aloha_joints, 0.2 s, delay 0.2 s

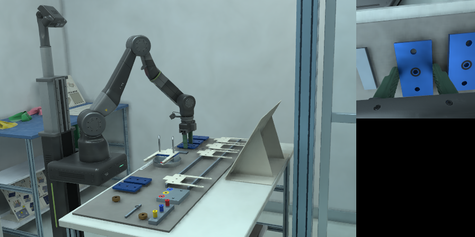R joints -49 43 92 0 44 49, 421 317 29, 0 0 -100, 1 100 0, 55. Torso joints 468. Base. Camera 1189 -1470 585, -41 89 -21, 91 41 -4
[-0.856, 0.757, 1.610, 0.001, 0.776, 0.864, 0.50, 0.468, 0.000, 0.000, 0.000]

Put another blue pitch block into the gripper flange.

[-0.838, 0.700, 1.628, 0.004, 0.813, 0.845, 0.41, 0.468, 0.000, 0.000, 0.000]
